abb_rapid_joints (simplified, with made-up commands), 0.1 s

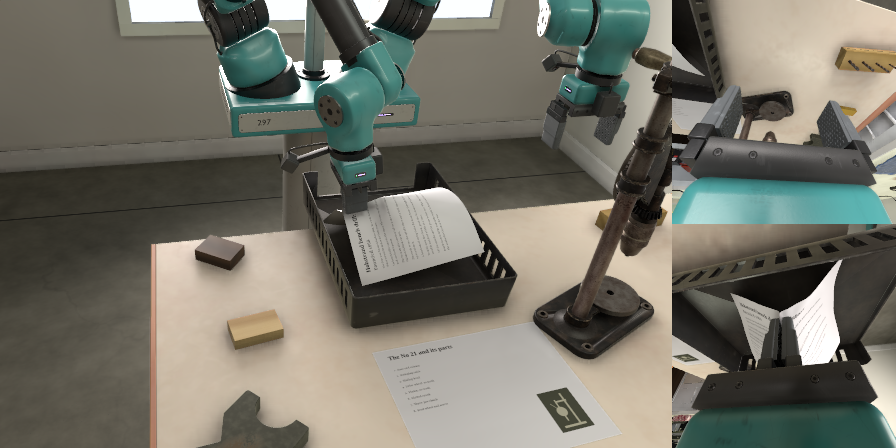R joints -16 48 100 -20 37 -58, 642 -88 112, 0 14 -99, -100 0 0, 2. L joints -3 37 91 -24 56 18, 674 293 227, 0 0 -100, 0 100 0, 94. Camera 1432 -367 660, -78 25 -58, 26 96 6
T_ROB_R: MoveAbsJ [-15.5,47.9,99.9,-19.6,36.9,-58.3], v10, fine, tool0;
T_ROB_R: g_MoveTo 1.7;
T_ROB_L: MoveAbsJ [-3.5,37.3,90.7,-24.4,55.8,18.0], v10, fine, tool0;
T_ROB_L: g_MoveTo 94.0;

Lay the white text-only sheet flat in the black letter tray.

T_ROB_R: MoveAbsJ [-14.5,50.3,100.5,-21.3,33.8,-57.2], v200, fine, tool0;
T_ROB_R: g_MoveTo 4.3;
